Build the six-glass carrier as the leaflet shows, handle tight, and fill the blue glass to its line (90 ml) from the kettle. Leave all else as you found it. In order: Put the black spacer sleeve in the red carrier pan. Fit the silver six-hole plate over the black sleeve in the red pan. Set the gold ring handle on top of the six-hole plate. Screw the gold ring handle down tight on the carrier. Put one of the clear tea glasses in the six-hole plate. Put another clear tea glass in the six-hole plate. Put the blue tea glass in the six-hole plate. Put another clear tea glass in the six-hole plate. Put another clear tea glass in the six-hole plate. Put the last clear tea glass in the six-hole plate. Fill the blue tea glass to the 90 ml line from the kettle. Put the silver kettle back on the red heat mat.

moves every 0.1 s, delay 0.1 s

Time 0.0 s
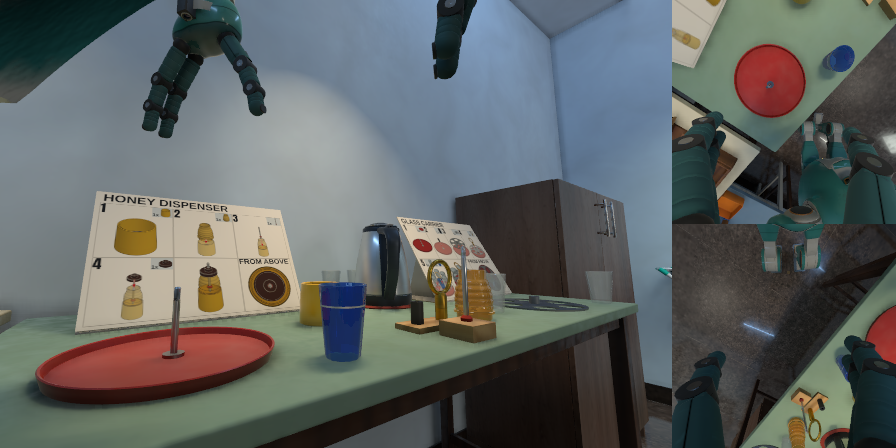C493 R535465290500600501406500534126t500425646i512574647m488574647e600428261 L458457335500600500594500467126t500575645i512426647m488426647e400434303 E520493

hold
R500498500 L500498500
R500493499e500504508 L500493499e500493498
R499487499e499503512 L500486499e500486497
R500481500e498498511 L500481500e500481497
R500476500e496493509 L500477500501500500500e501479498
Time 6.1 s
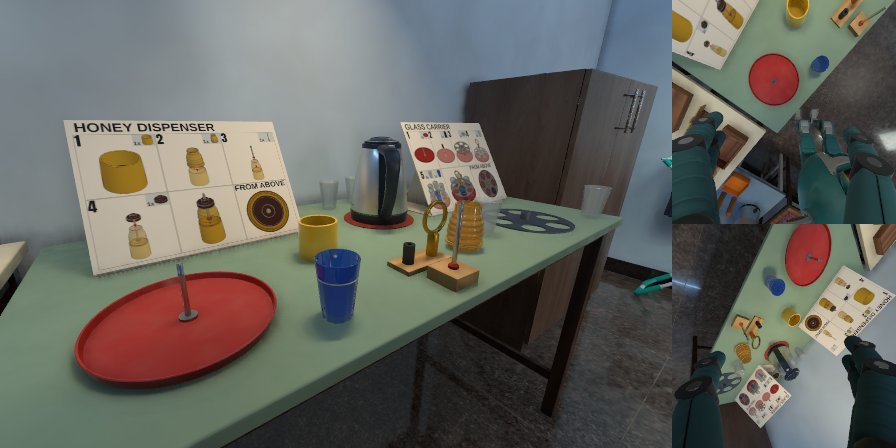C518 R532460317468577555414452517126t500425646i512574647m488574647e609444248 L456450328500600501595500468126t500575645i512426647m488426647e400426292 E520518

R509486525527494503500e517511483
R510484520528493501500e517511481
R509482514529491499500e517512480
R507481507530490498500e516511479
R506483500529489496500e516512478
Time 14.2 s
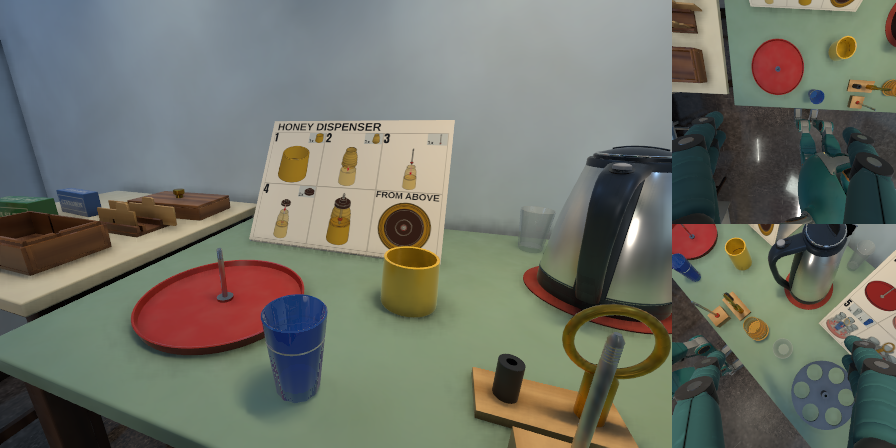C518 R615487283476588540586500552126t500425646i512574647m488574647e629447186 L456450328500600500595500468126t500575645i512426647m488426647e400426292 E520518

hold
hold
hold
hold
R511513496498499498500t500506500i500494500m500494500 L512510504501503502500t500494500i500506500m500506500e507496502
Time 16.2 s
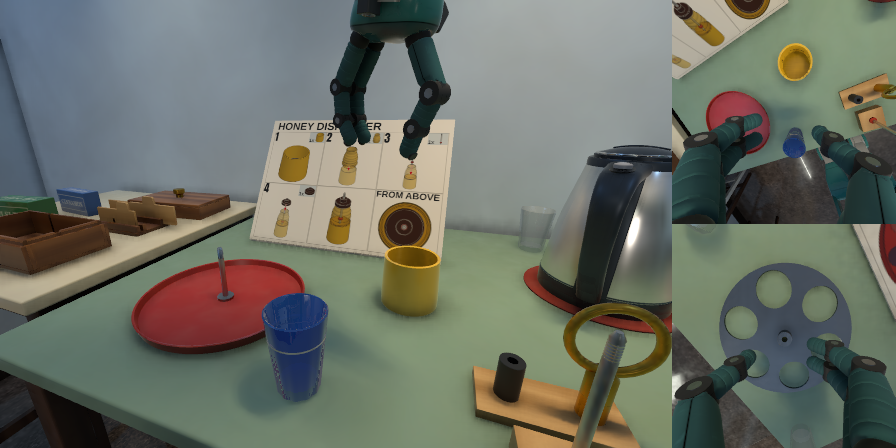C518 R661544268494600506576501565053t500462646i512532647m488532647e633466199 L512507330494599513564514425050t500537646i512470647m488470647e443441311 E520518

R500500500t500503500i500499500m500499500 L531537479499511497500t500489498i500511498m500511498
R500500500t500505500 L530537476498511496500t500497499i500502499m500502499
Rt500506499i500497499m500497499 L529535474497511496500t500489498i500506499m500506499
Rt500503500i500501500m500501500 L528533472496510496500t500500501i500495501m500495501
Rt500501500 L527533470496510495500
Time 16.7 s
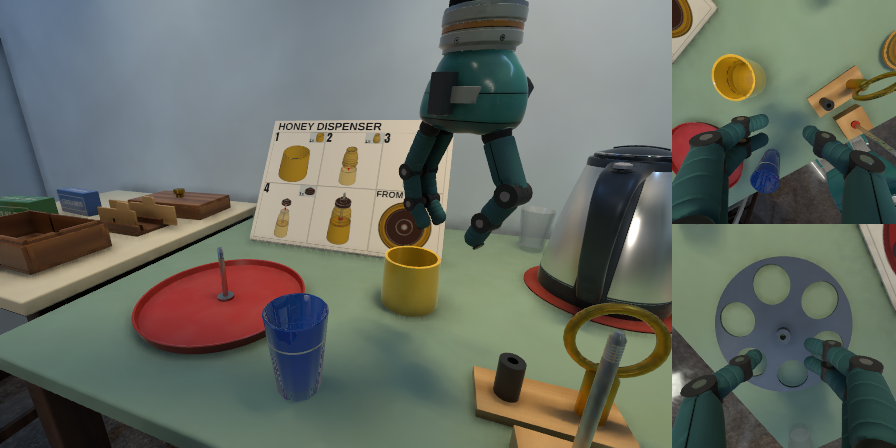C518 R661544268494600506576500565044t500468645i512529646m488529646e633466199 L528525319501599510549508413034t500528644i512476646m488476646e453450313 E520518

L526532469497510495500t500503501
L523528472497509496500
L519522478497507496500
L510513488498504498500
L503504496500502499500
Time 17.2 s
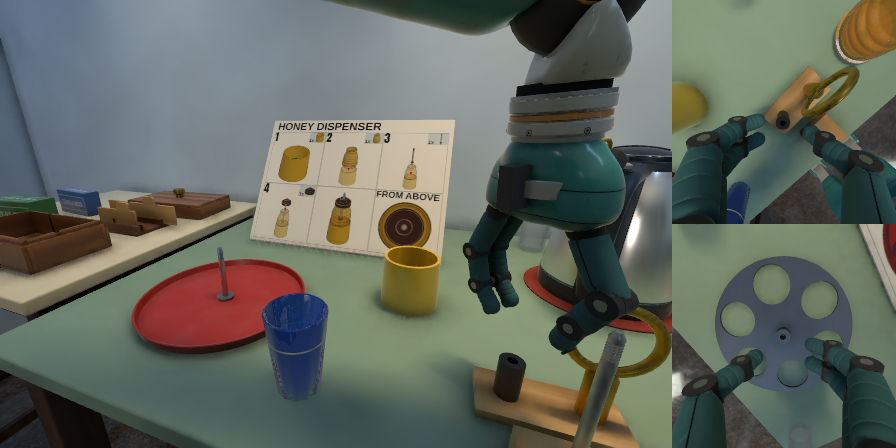C518 R661544268494600506576500565045t500468645i512531647m488531647e633466199 L540540305509599504535500406041t500530645i512471647m488471647e463462313 E520518

hold
hold
R497510501 L498489501500504500500
R494521502 L497479501500510500500
R494525502 L498483501500515500500
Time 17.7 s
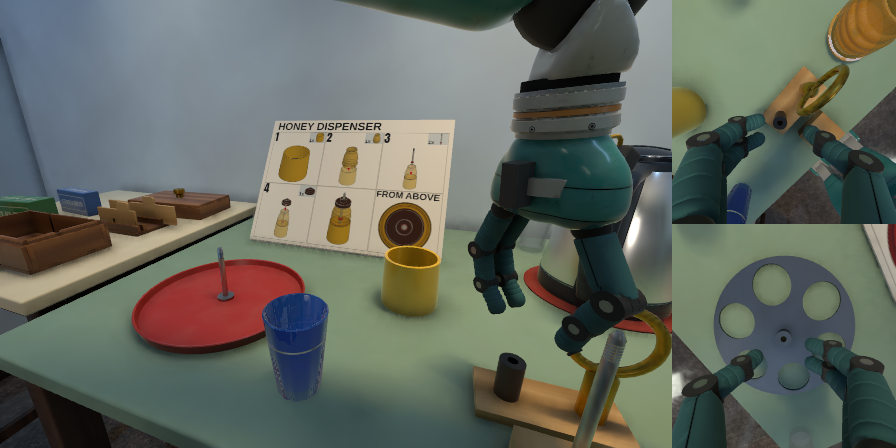C518 R661547268494600506576500565045t500468645i512531647m488531647e633467200 L540537304510599504530500405041t500530645i512471647m488471647e463461313 E520518

R498524501e500508507 L498493501500517500500
R500521501 L498498501500518500500
R500515501t500504500i500496500m500496500 L499498501500518500500
R499510499t500505500i500495500m500495500 L498500500499519500500
R500503500t500505500i500495500m500495500 L498500500500519500500
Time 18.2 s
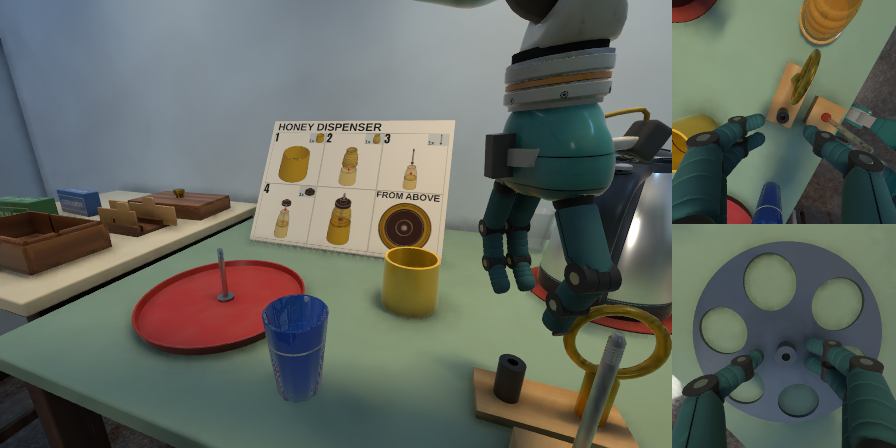C518 R659558268494600506576500565040t500471645i512528647m488528647e633472202 L539534305511599499494500400041t500530645i512471647m488471647e460461313 E520518

Rt500505500i500495500m500495500 L498501501500518500500
Rt500505500i500495500m500495500 L498501501500518500500
Rt500505500i500495500m500495500 L498501501500518500500
Rt500505500i500495500m500495500 L498503501500518500500
Rt500505500i500495500m500495500 L498512501500515500500
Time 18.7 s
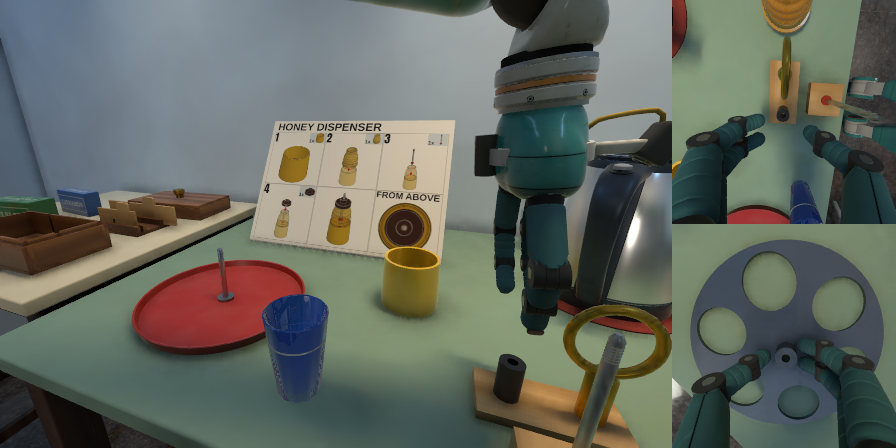C518 R659558269494600506576500565027t500478645i512522647m488522647e633472203 L538534305510599496463500407041t500530645i512471647m488471647e459462313 E520518

Rt500505500i500495500m500495500 L498519500500511500500
Rt500505500i500495500m500495500 L498514500500506500500
Rt500505500i500495500m500495500 L499505500
Rt500499500i500499500m500495500 L500501500
Rt500503499i500497499m500498499
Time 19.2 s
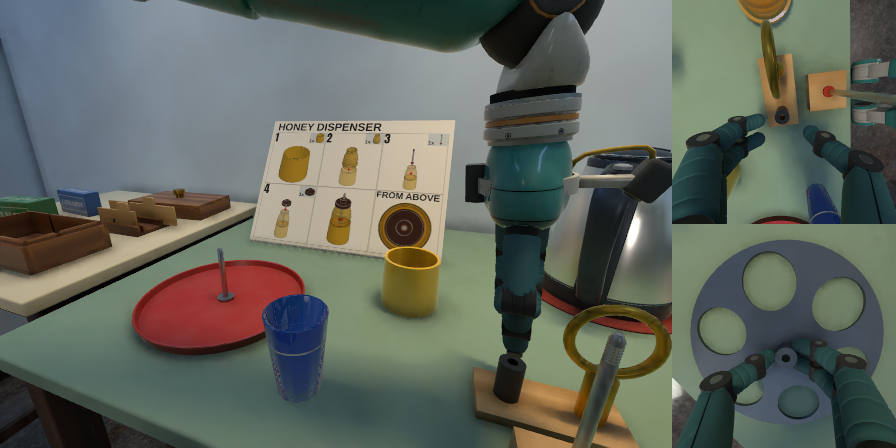C518 R659558269494600506576500565017t500482646i512517647m488516647e633472203 L537540305509599495450500413041t500530645i512471647m488471647e459466314 E520518

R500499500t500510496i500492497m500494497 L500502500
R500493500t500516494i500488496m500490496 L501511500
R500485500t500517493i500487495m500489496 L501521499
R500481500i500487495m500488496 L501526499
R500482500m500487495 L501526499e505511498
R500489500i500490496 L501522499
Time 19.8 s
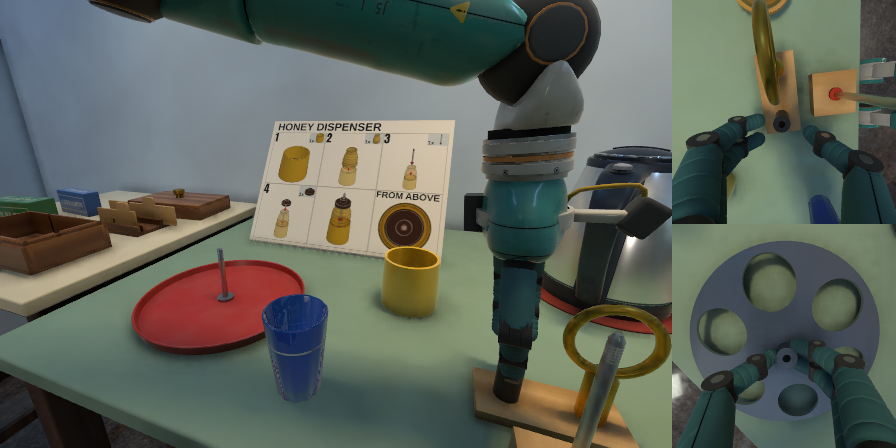C518 R659552268494600506576500564013t500485645i512513646m488517647e633469201 L537549305509599495451500413041t500530645i512471647m488471647e461472313 E520518

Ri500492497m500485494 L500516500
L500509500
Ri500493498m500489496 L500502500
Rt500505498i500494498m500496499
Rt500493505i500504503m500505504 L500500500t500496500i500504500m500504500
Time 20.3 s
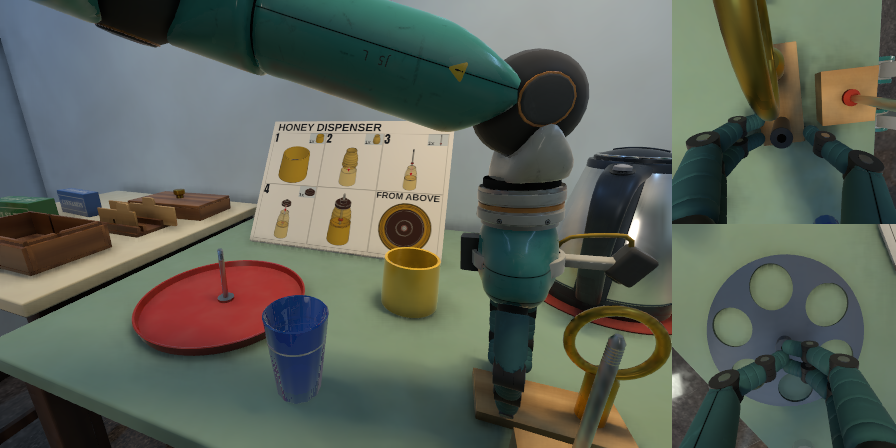C518 R659551268494600506576500565000t500497640i512506643m488506643e633469201 L538555305509599495450500413041t500530645i512471647m488471647e462474313 E520518

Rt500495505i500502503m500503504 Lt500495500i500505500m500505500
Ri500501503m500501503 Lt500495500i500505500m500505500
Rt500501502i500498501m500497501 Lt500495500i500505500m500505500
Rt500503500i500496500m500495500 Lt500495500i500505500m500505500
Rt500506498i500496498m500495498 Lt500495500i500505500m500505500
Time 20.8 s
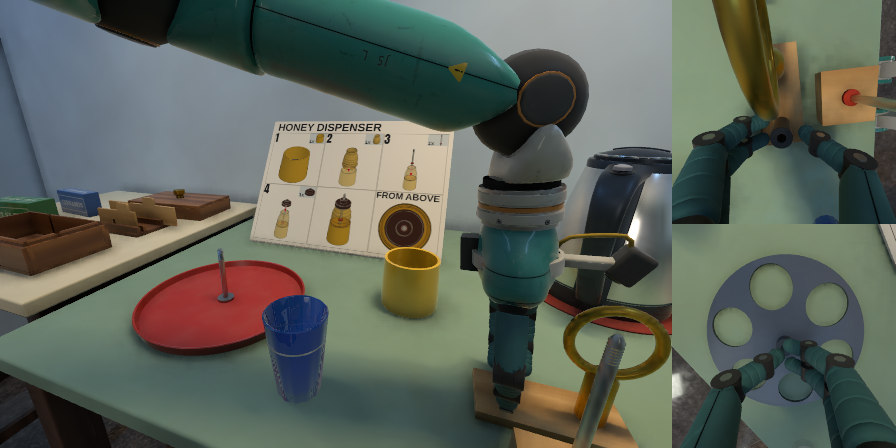C518 R659551268494600506576500565000t500493645i512507646m488507647e633469201 L538555305509599495451500413029t500524645i512477647m488477647e462474313 E520518

Rt500511494i500491496m500491496 Lt500495500i500505500m500505500
Rt500515492i500488494m500488494 Lt500495500i500505500m500505500
Rt500508497i500494498m500494498 Lt500495500i500505500m500505500
Rt500500501i500500501m500500501 Lt500495500i500505500m500505500
Rm500501500 Lt500498500i500505500m500505500
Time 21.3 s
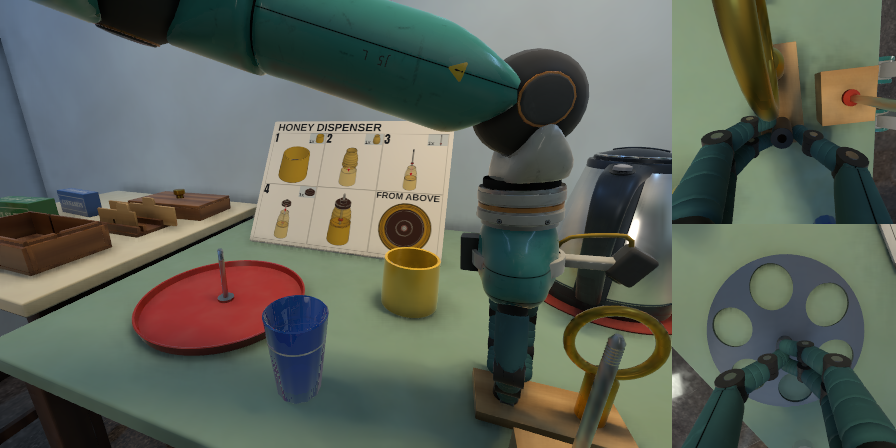C518 R659551268494600506576500565000t500496645i512505646m488504646e633469201 L538555305509599495450500413014t500516646i512485647m488485647e462474313 E520518

Rt500498500i500502500m500502500 Lt500497499i500503499m500503499
Rt500489501i500510501m500510501 Lt500489495i500508496m500508496
Rt500479501i500519501m500516501 Lt500482491i500513494m500512494
Rt500477500i500521500m500521500 Lt500480490i500515494m500514494
Rt500484500 Li500515494
hold
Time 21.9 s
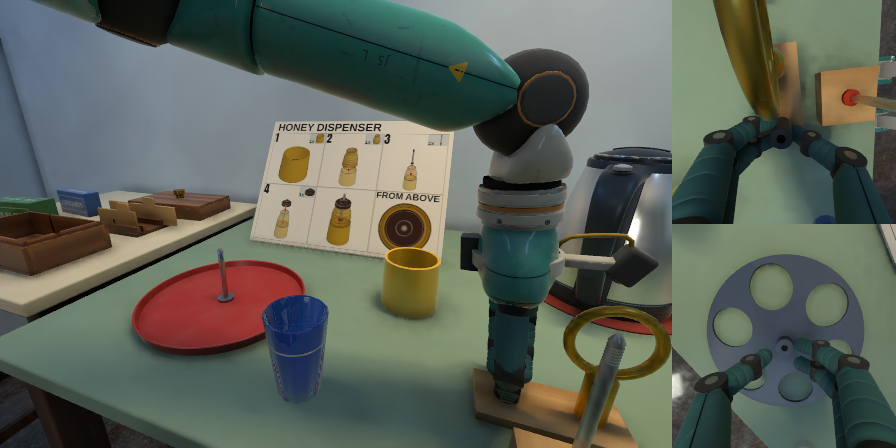C518 R659551268494600506576500565033t500473646i512524647m488524647e633469201 L538555305509599495451500413011t500514644i512486646m488487646e462474313 E520518

Ri500504500 Lt500482492
hold
R500503500
R500509500
R500514500
R500514499
